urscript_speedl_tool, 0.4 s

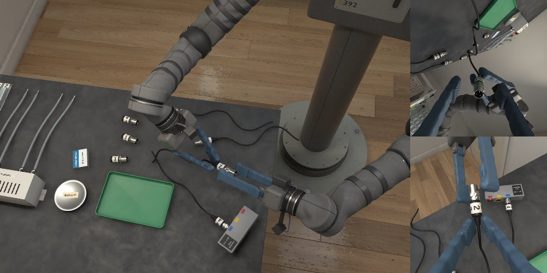R -55 1009 416, 55 76 -34, -53 1 -85, 11. L 1 994 379, -80 27 53, -54 -71 -46, 66. Camera 1167, -6 90 44, 100 7 0

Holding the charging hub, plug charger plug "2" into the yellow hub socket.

speedl(in_tool([-0.051, 0.031, 0.038, -0.04, -0.16, 0.05]), a=5) # right
rq_move(254) # right
speedl(in_tool([0.084, -0.026, -0.093, 0.50, 0.47, 0.57]), a=5) # left
rq_move(119) # left
